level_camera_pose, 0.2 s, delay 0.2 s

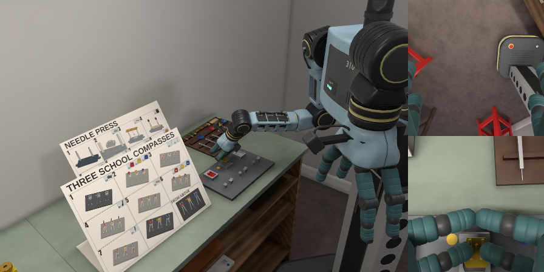R 26 763 1142, -38 87 33, 66 0 75, 0, tips 19 -7 108, 19 7 108, -19 11 110, -19 -11 110. L 209 346 386, 0 100 0, -17 0 99, 112, tips 19 66 131, 19 -66 131, -19 -66 131, -19 66 131. Base. Camera 814, -2 51 86, 100 5 0
R507691535462587533566500575000t500500500i500500500m500500500r500500500 L552587346500600500483500599112t500500500i500500500m500500500r500500500 B500500500

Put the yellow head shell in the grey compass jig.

R508692533463587533566500575000t500501500i500499499m500497498r500503498 L552587347500600500483500599112
